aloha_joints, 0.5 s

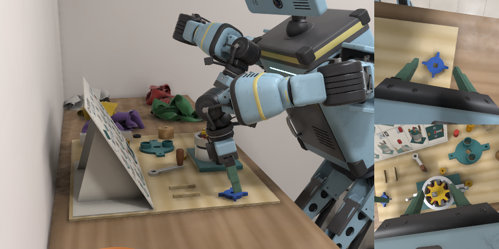R joints 139 8 -94 118 80 -94 -61, 418 16 161, 49 -7 -87, -15 -99 -1, 64. L joints 132 50 -112 99 104 -90 30, 476 303 51, -25 7 -96, 28 96 0, 86. Torso joints 369. Base. Camera 1023 1486 536, -33 -91 -25, -94 34 -1
[2.312, 0.866, -1.960, 1.735, 1.815, -1.562, 0.528, 0.78, 2.421, 0.137, -1.638, 2.068, 1.396, -1.635, -1.066, 0.58, 0.369, 0.000, 0.000, 0.000]

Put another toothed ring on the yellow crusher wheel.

[2.308, 0.866, -1.962, 1.734, 1.813, -1.559, 0.527, 0.78, 2.382, 0.454, -1.606, 2.001, 1.506, -1.587, -1.436, 0.36, 0.371, 0.000, 0.000, 0.001]
